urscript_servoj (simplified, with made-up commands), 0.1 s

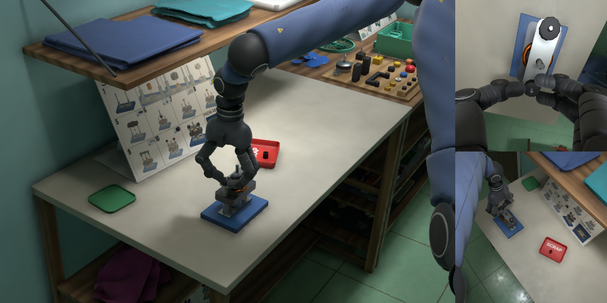R joints 2 132 -4 121 -63 34 -26, 518 -574 114, 1 0 -100, -90 44 0, 14, tips 0 -20 158, 15 14 160, -15 19 160. Torso joints 372. Base. Camera 592 630 904, -5 -86 -50, -100 4 3
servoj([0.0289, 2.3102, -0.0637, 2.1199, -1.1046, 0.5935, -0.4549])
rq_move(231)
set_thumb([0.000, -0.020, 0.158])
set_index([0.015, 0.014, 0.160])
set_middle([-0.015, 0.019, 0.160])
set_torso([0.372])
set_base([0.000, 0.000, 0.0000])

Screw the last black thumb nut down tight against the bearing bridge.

servoj([0.0288, 2.2978, -0.0487, 2.1215, -1.1236, 0.5900, -0.2621])
rq_move(255)
set_thumb([0.000, -0.006, 0.151])
set_index([0.015, 0.006, 0.155])
set_middle([-0.015, 0.005, 0.153])
set_base([0.000, 0.000, -0.0002])
